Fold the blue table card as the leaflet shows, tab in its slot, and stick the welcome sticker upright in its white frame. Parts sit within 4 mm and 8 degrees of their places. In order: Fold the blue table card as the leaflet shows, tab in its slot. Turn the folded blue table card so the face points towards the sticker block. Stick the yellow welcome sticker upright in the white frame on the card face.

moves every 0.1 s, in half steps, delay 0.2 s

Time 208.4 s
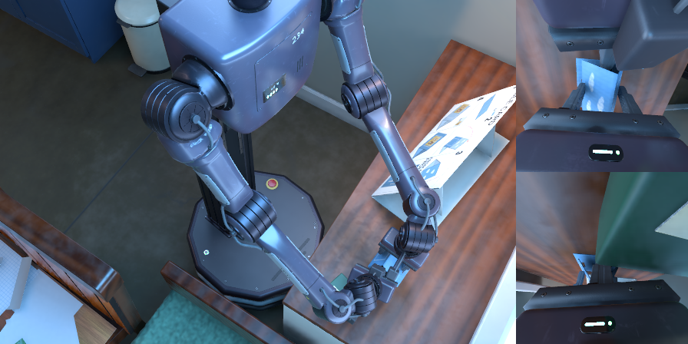C563 R573855361540577550415512551000e489767366 L580851368494599509421490561061e557766441

L501506502
L501506502
L501506502
hold
hold
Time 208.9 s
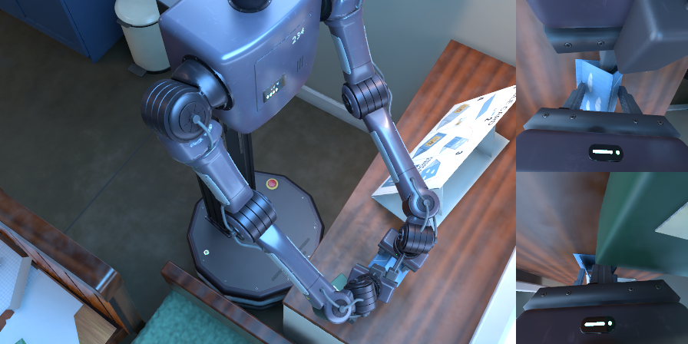C563 R573855361540577550415512551000e489767366 L580852368494599509421490561062e557766441

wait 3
R498502504 L499504503
R497494499 L499506503
R495488484 L499506503
R493484467 L498506504499498498500
R493478459 L494506509499488498500
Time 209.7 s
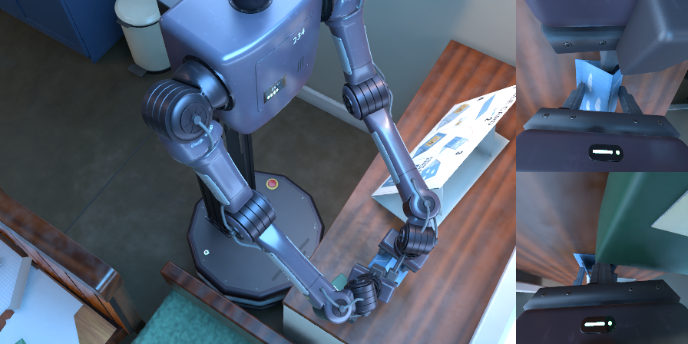C563 R573855360540577549415511551000e489767366 L580852368493599509422489561062e557766440

R493470459 L490506514499474498500
R491460463 L484506523502456499500
R492456465 L477506531502444499500
R494470480 L475506535500440500500
R498488497 L477506534500438500500
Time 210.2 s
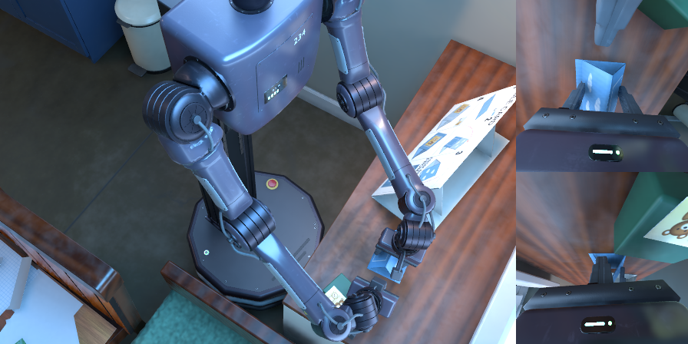C563 R571847349540578549415511551000e488766361 L578853370492599507409489541062e554769444

L478506536502438499500
L478506536502440499500
L478506536500440500500
L477506534500438500500
L478506536502438499500
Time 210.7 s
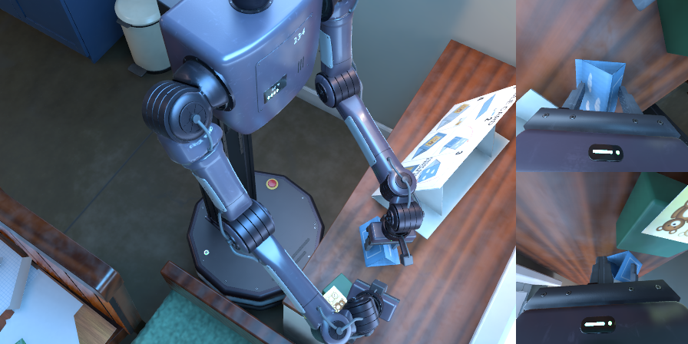C563 R571845348540577549415511551000e488765360 L573853379489599501402490486062e542775456

L476506537503440501500
L476506537501440502500
L478506536500440500500
L480506532500450500500
L485506524501464502514
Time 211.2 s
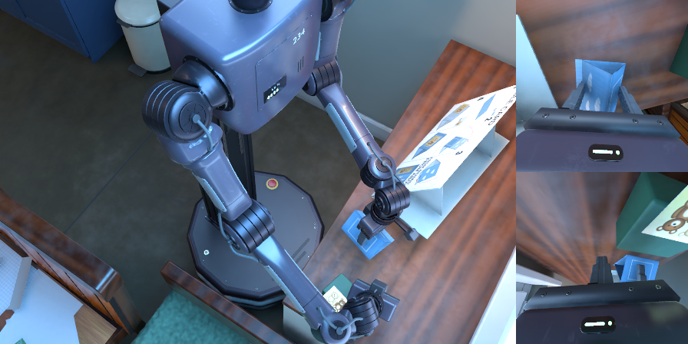C563 R571845348540577549415511551000e488765359 L567853387490599495425490435062e531777466

L490504514501482502500
L495504508501494502500
hold
R498498501
hold
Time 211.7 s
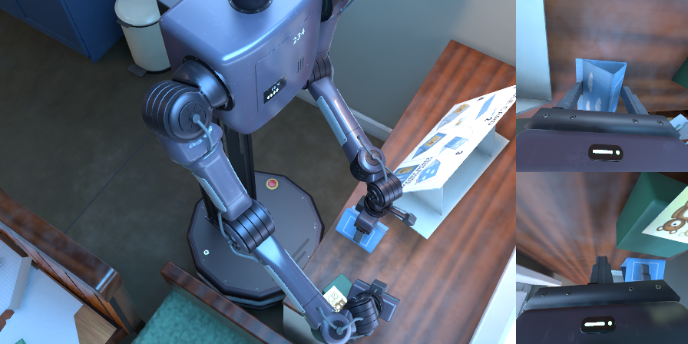C563 R571845348540577549415511551000e488765359 L565853391491599494441490420076e526777471

hold
L498486501
L498470501
L499450503
L499432503
L498426501
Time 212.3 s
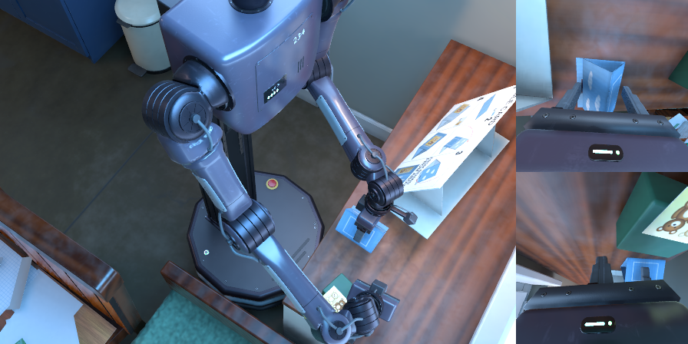C563 R571845347540577549415511551000e488765359 L565850391491599493441489420076e525777472

L498436501
L499462503
L499486503
hold
hold
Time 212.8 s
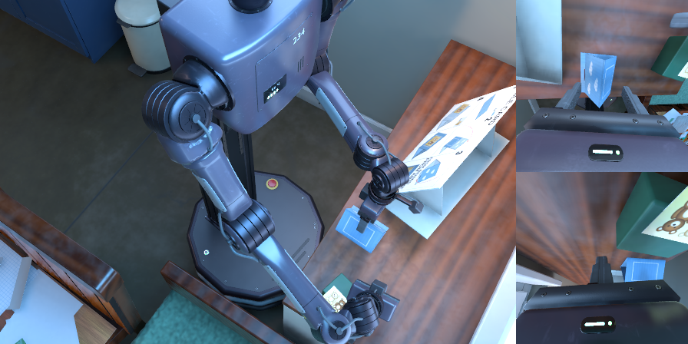C563 R571845347540577549415511551000e488765359 L565834391491599493441489420076e525777474

hold
L498500501
hold
R498498504
R498496504
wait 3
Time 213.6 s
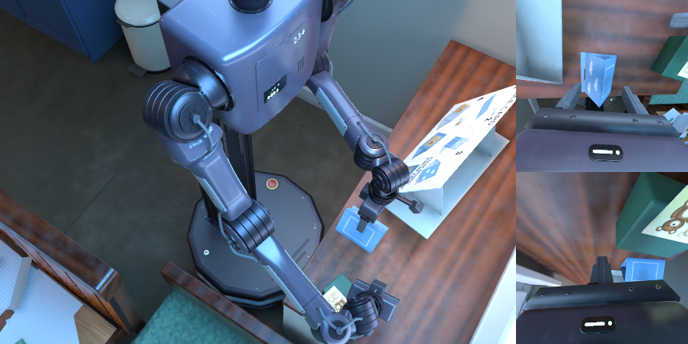C563 R571844348540578549415511551000e488765360 L565834391491599494441490420076e525777474

R498494497492506498500e486516523
R495490489483512496526 L498498501500500500460
R484480475474518493500 L499498503500500500460
R472468461466522491500 L499498503499500498460
R456460450460524490500
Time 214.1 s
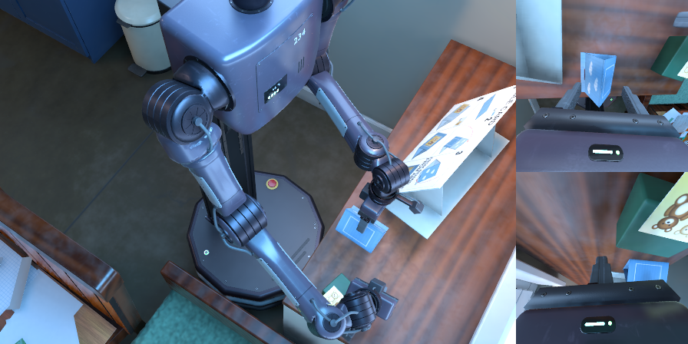C563 R570843346544581540418517555000e484769365 L565834391491599494441490420076e525776473

R443456444459526488500e393524555 L498500501500500500460
R429458448458526487500e379512556 L498500501500500500460
R419462459456526488500 L498498501500500500460
R417472482460524490500 L499498503500500500465
R421484503463522491500
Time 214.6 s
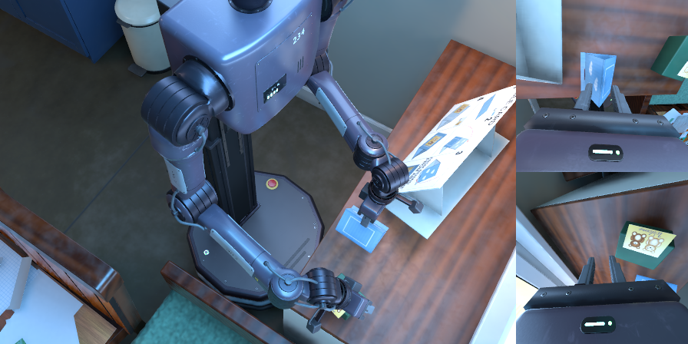C563 R555833332556583497435546561026e456777381 L564834391491599494441490420028e525776474

R429496522466522491500 L501500502
R435508535467520490500e422464560
R439520549466522491500
R442530561464524492500
R454528551467522493500
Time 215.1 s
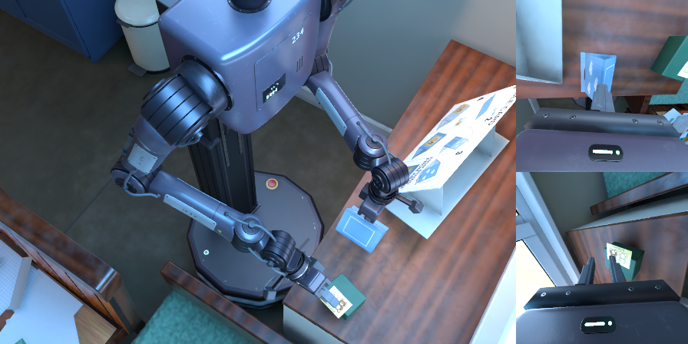C563 R535831336559570460453570553026e426769395 L565834391491599494441490420000e525776473

R475522531472518494500
R491512513484510498500
hold
hold
hold
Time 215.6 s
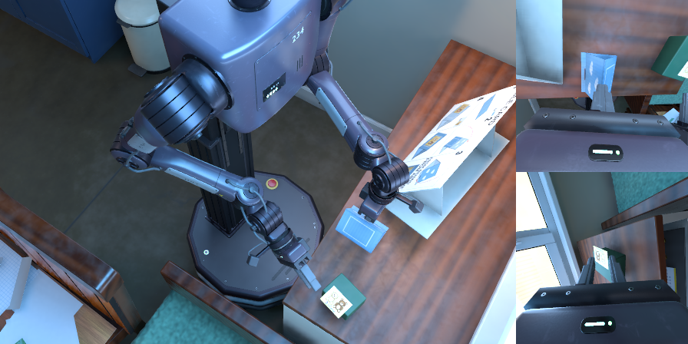C563 R527836346554556437463583542026e424765409 L565834391491599494441490420000e525776473

hold
hold
hold
hold
hold
R498500501
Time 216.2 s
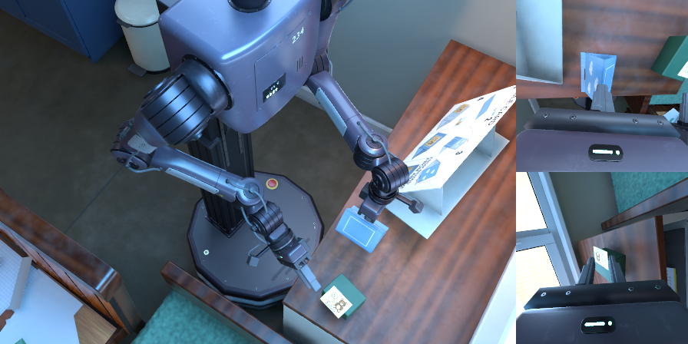C563 R527837346554556437463583542026e424765409 L565834391491599494441490420000e525776473

R500500500
R500500500
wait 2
R515520486
R528538470
R530534466
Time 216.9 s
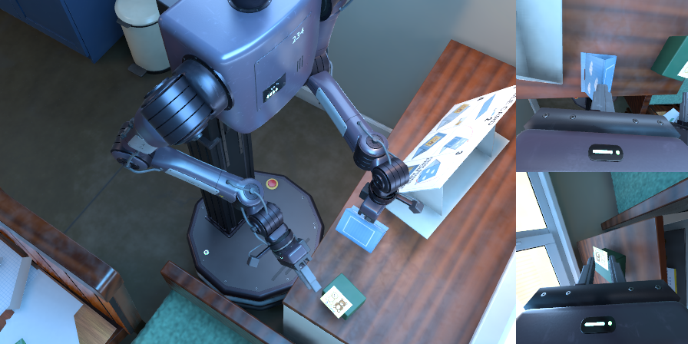C563 R528837345554556438463583542026e425765409 L565834391491599494441490420000e525776473

R524520475
R511504488
R500494500
hold
hold
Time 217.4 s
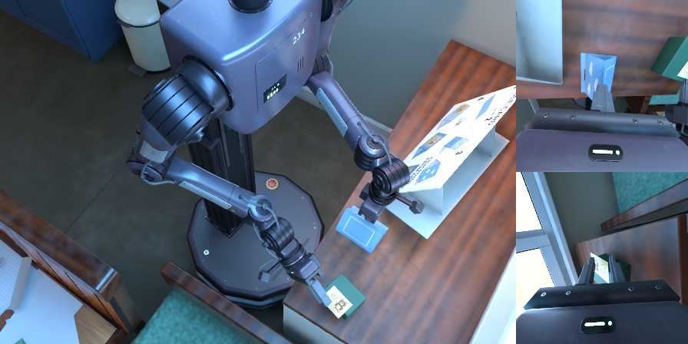C563 R534844338554556437463583542026e433770404 L565834391491599494441490420000e525776473

hold
R500500500497500499474
hold
R499498503500500500500
hold
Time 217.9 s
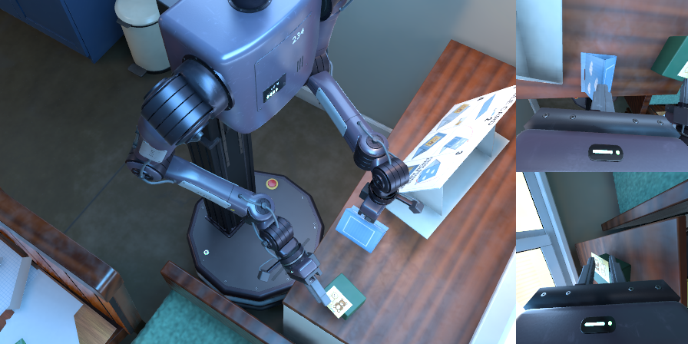C563 R534844338554556437463583542026e432770404 L565834391491599494441490420000e525776473

R500496500
hold
R501492502
R503478505
R509462518
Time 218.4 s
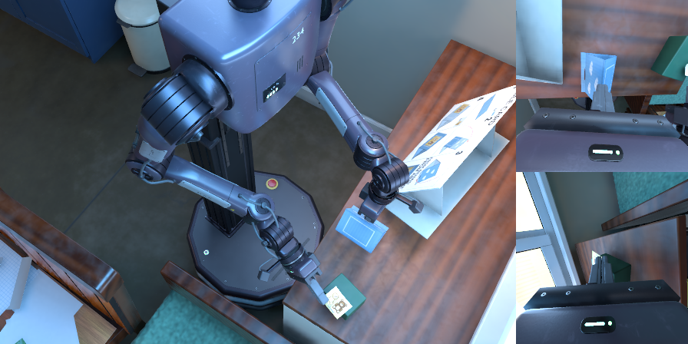C563 R534843338554556437463583542000e432770404 L565834391491599494441490420000e525776473

R517444534
R516448535
R509472521
R502494506
hold
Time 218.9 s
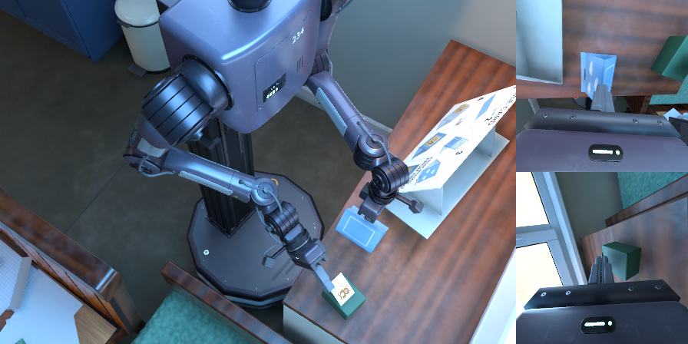C563 R537832344554556437463583542000e431769408 L565834391491599494441490420000e525776473

hold
hold
hold
R520496523511494491500 L498500501498502494500
R541496545524488482500e496498500 L497502502496504491500
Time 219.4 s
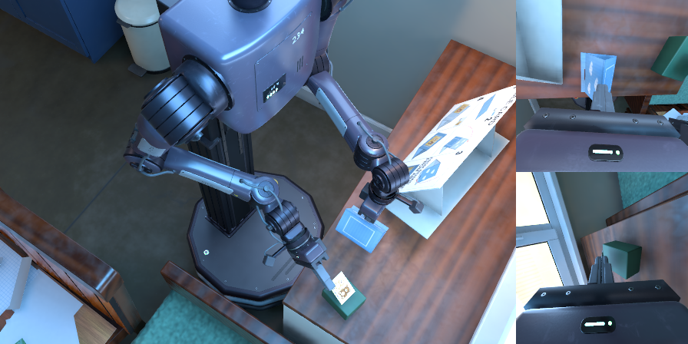C563 R537832344554556437463583542000e431769408 L565834391491599494441490420000e525776473

R549504561537482476500e493498493 L495502503495504489500
R547516572545478471500 L495502503496504491500
R532524568548478471500 L494504502496504493500
R514528558552478474500 L492504503
R500528548555476479500 L492502503498502497500
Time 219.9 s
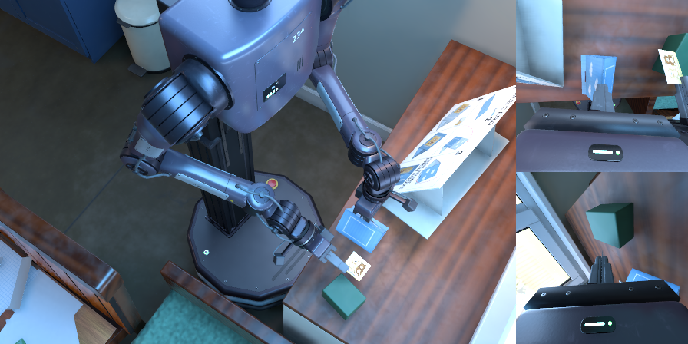C563 R548834358573558463472574561000e429768407 L564835391499600491438492422000e528776478

R494526542555474481500 L494502502500502496500
R494524535554474484500
R495522529555474489500 L498500501499500498500
R500516519545478492500
R503510512533484495500
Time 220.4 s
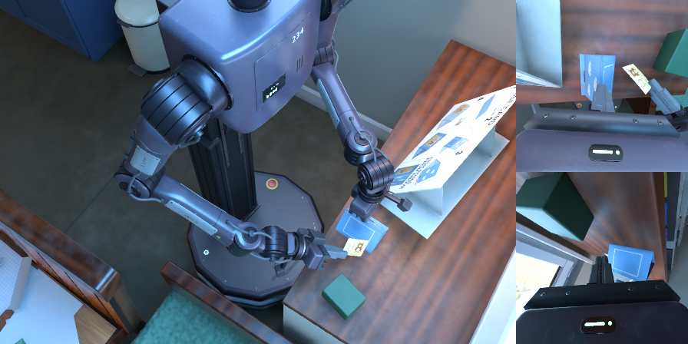C563 R548842370586550509466542584000e428770393 L563836391502599490436493423000e529776481

R503504508518492498500
hold
hold
hold
hold
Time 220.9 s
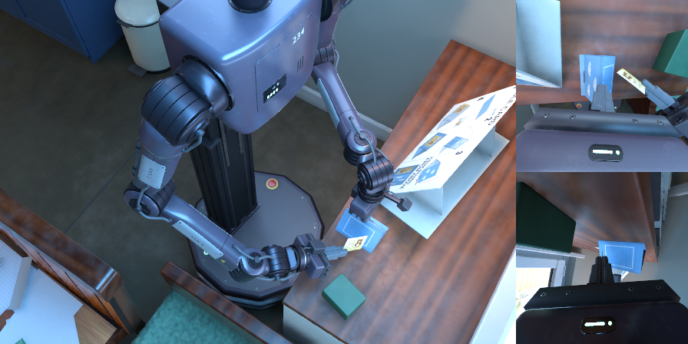C563 R549844372586544527459525588000e434772383 L563836391502599489436493423000e529776482

hold
R505504508 L499514503
R511510517 L500528504
R513512520 L499524506
R511512521 L498514504
R507514529
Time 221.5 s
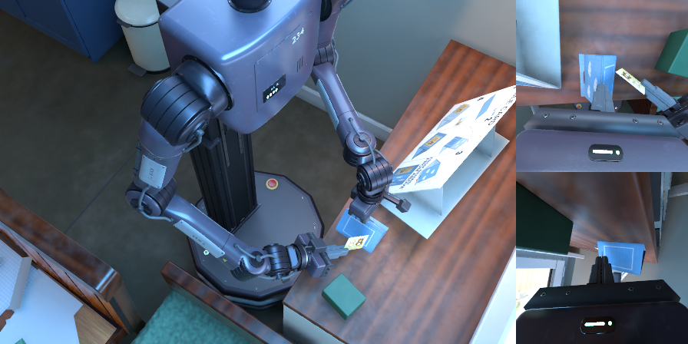C563 R550845374586544527459525588000e435773384 L563839391502599489436493423000e529776482

R501516538
R498516537
R501512528
R504510521
R503510519
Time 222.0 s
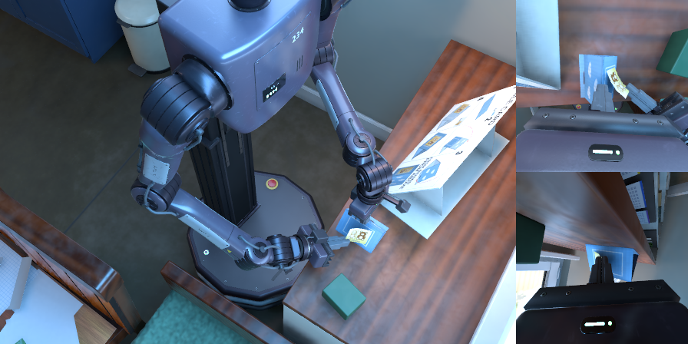C563 R551849382586544527459526588000e437773387 L563839391502599489436493423000e529776482

R504508514
R505504511500500500512
hold
hold
hold
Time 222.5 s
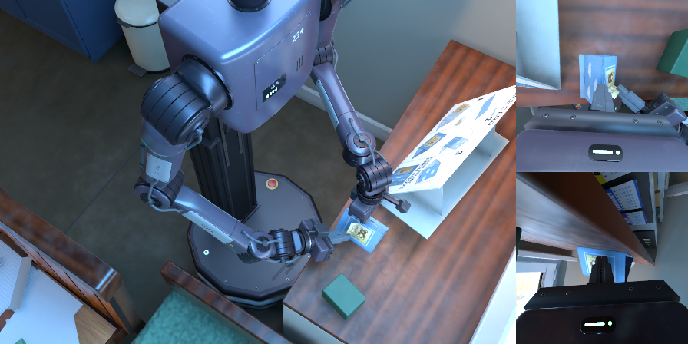C563 R553852386586544527459526588000e439774389 L563839391502599489436493423000e529776481

hold
hold
R499500503
R491500508
R483498514
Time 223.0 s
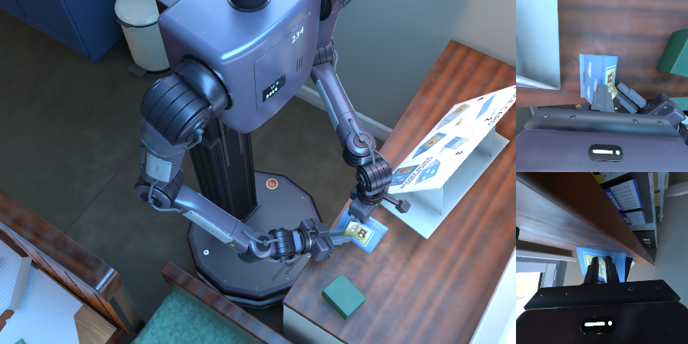C563 R553852386586544527459525588012e439774389 L562839391502599489436493423000e529776481

R475498516e482496516
R478494514
R502484503
R530474490
R541478493
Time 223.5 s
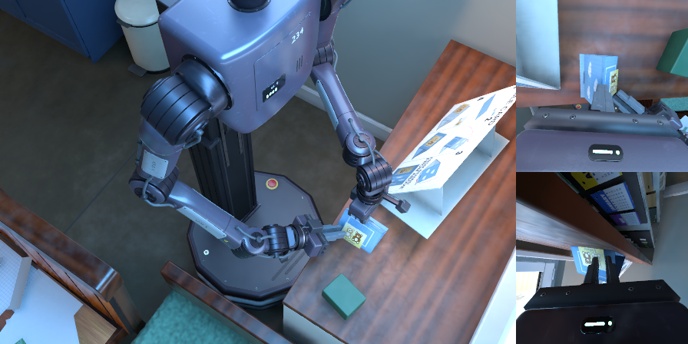C563 R548851389586544527459525588012e435773392 L562839391502599489436493423000e529776481

R538490499
R538498489
R542500477
R550500467
R544498465
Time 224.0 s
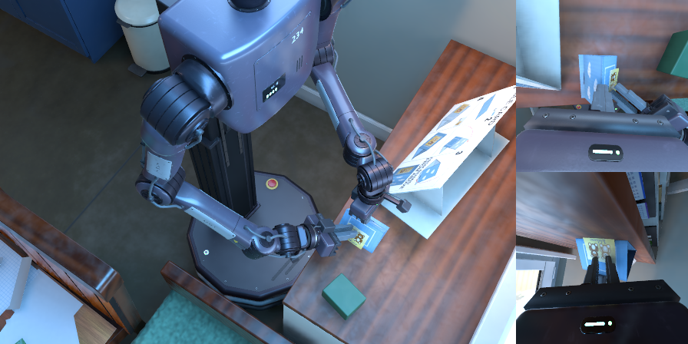C563 R557847387585544527459525588012e440774390 L563839391503599489436493423000e529776481

R514484467 L494500502
R479468468500500500518 L495486503500500500530
R451450468 L495456503
R439438468 L497430502
R442440469 L498424501
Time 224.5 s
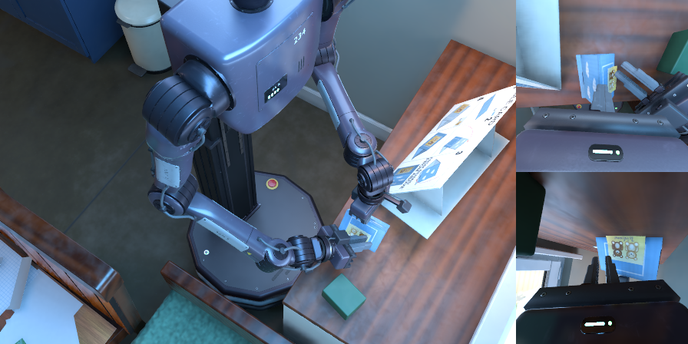C563 R563844378585544527459525588012e444775385 L563839391502599489436493423000e529777482

R453450475e457484499 L500432500
R474472486 L500458500
L501486502
hold
hold
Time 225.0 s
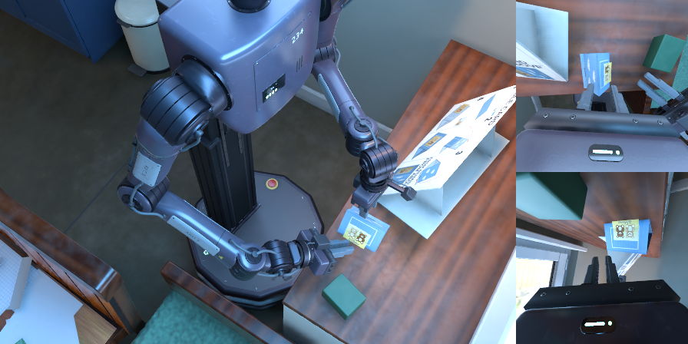C563 R550831370586544527459525588012e430771385 L562822391502599489436493423030e531777482

hold
hold
hold
R494498502482490495500 L501526502506496501494
R491498501465478489500 L504554502511490502500
R487502501449468483500 L503572501514484503500
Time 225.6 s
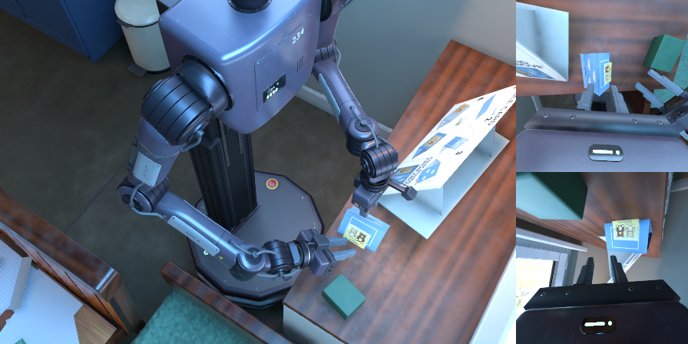C563 R550831370586544527459525588030e430771385 L563822391502599489436493423030e531777482

R488504503435460477500 L503578501512482504500
R487506509430456476500 L504566502508488502500
R488508510430456476500 L499548503
R488512515430458476500 L499532503
R492514517430456473500 L498520504498502501500
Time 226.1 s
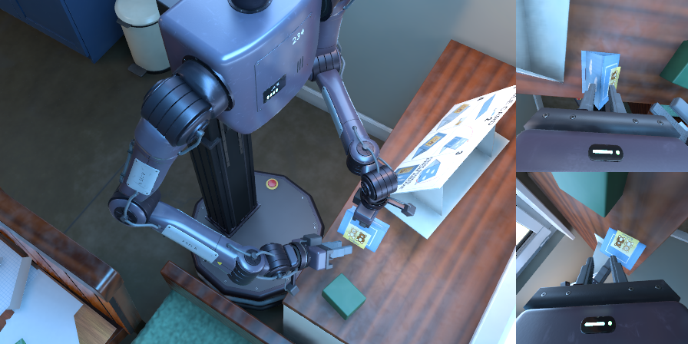C563 R547832371584545531445569548030e426768375 L564840391500600500446500416024e533777476

R494516520432454472500 L499510503498508501500
R496520519432456472540e509494473 L499504503500516500500
R499522520432456472540e512496478 L501502502500526500500
R501522521432454472540e514498474 L502502503500534500500
R502522522434454471540 L500502504500536500500
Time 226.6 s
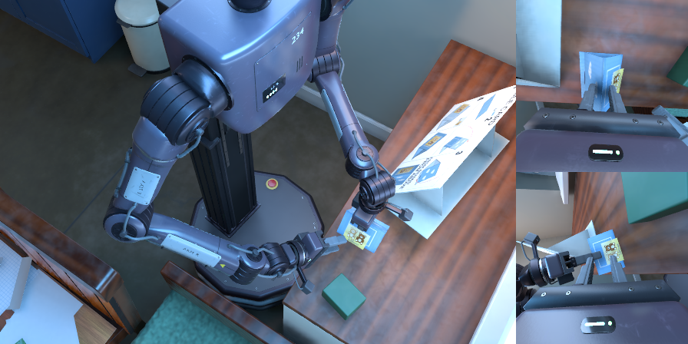C563 R545836375581547536461588473030e426765365 L563844391500600500441500419024e533777476

R504524524433454470531 L500502504500538500500
R507524522434454469500 L499502503500536500500
R510524522434454469500 L499502503500532500500
R511524521434454469500 L500502504500522500500
R513522520439454468500 L500502504500514500500
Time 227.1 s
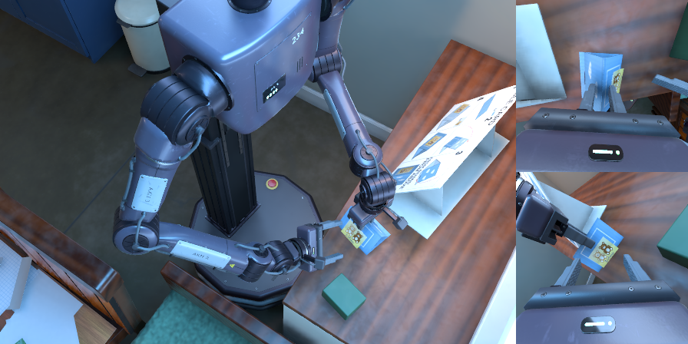C563 R546843381578548540508556417079e431764358 L563844391500600500419500442024e534777476

R511516514449462473500e536498474 L499502503500504500500
R509512511464474481500e531492470 L499502503500498500500
R503506505482486490500
R501502502
hold
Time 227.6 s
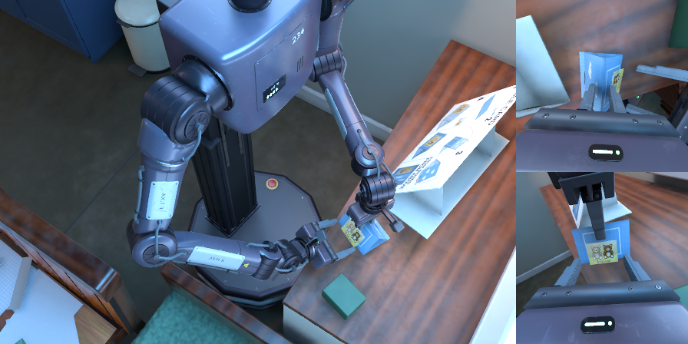C563 R550849385575550543549503413079e440764351 L564844391500600500413500450024e534777476

R499498503500500500500
hold
hold
hold
R515512509e525506498 L499504503
R529526515501498502500e547512498 L499506503
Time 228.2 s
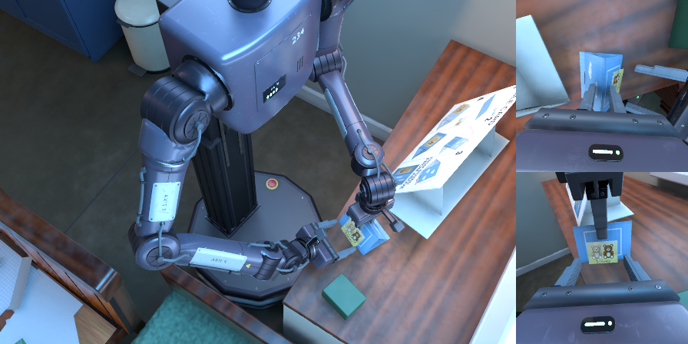C563 R550849385575550544550500414079e441763350 L564844391500600500413500450024e534777476

R528524513e543512501
R515516509e527506502 L499508503
R507510507e519502500
R505506504e515500497
hold
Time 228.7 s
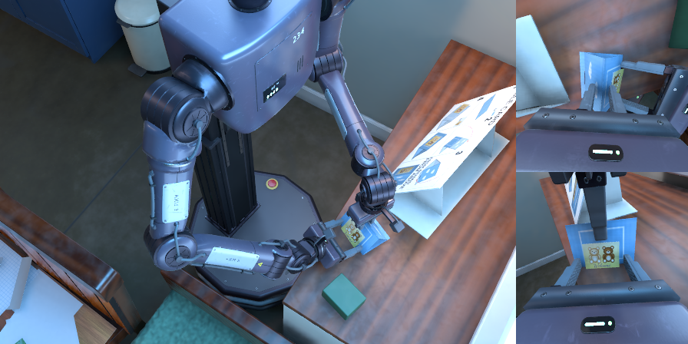C563 R555854387574550545551501414079e449765350 L564845391500600500414500450025e534777476

R501502502500500500483
hold
hold
R501500502
hold
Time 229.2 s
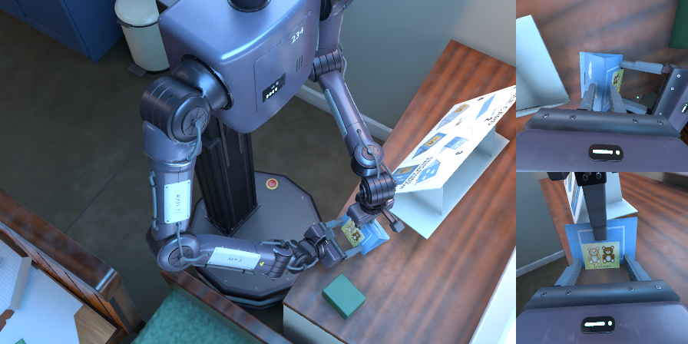C563 R555854387574550545551501414075e450765350 L564845391500600500414500450025e534777476

hold
hold
R501498502500500500496
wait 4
R500496500
R497494499
R497494499
R497494499
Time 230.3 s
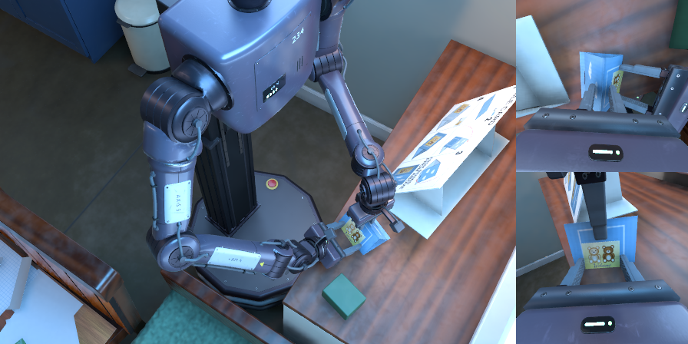C563 R555855387574550545551502414066e450765350 L564845391500600500414500450025e534777476

R496494498
R496496498
hold
hold
hold
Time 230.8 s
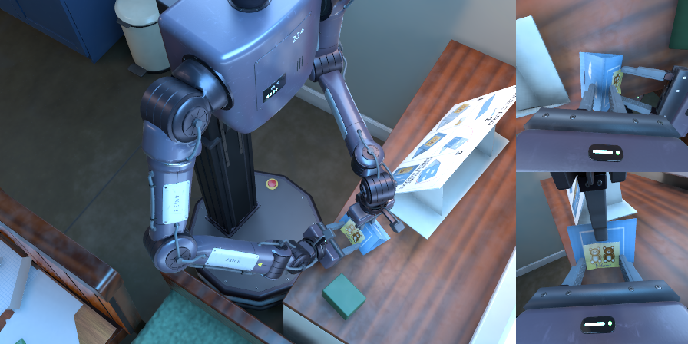C563 R554853387574550545551502414062e449764349 L564845391500600500414500450025e534777476

L499500503500500500500
hold
R501498502
L498500501
hold
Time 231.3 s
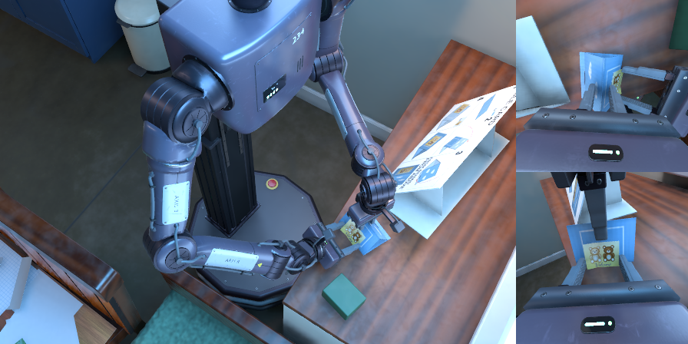C563 R554853387574550545551502414062e449764349 L564845391501600500414500450025e534777476

R496498505499502498460
R489492512496508498460
R484488520493514497460e471498507
R486486526492518495500e475500509
R490490525492518495468 L499500503
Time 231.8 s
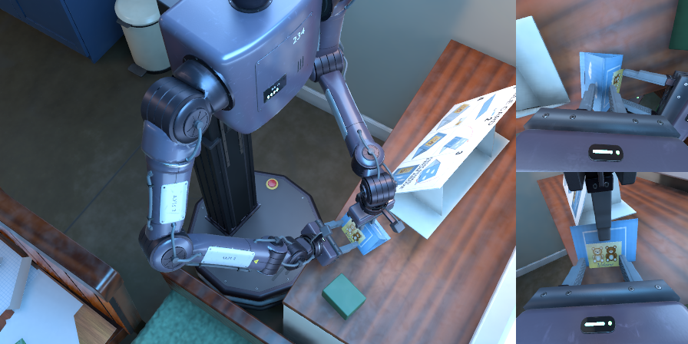C563 R553852388576550541548499412059e446764350 L564845391500600500414500450025e534777476

R497498521493512497500
R506502513496506498500
R509504506
R507504500
R507502496
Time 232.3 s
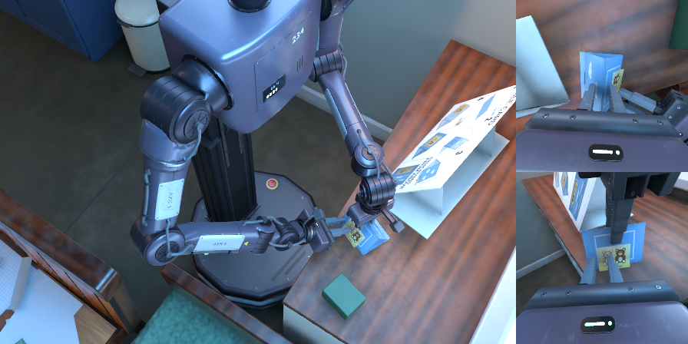C563 R552851393581550530538494408020e442765353 L564845391500600500414500450025e534777476

R506500494
R503498493496506498500
R498496494493512497500
R495494496493514497500
R495494492492514495500
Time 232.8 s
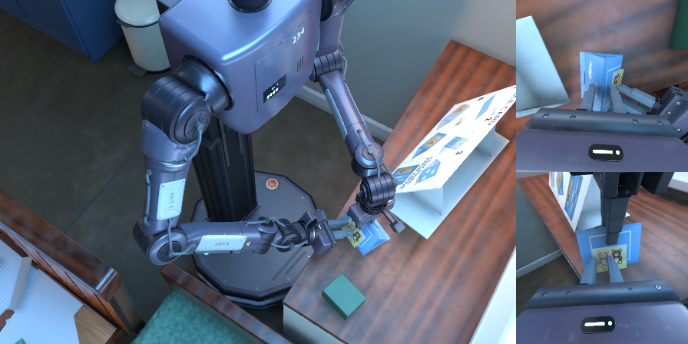C563 R553851391583549527535492407020e443766354 L564845391500600500414500450025e534777476

R496496491492514495500
R497496495493512497500e497502507
R502498499
R505502504e512502497
R506504506e513504499
